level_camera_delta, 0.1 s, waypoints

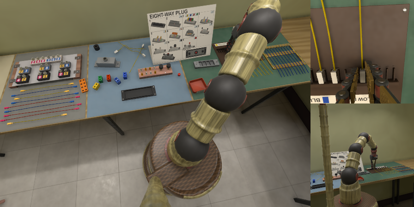R 517 707 749, 0 100 9, -98 2 -18, 15. Base. Camera 737, 0 91 42, 100 0 0

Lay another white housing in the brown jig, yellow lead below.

R500496500500500500501 B500501500
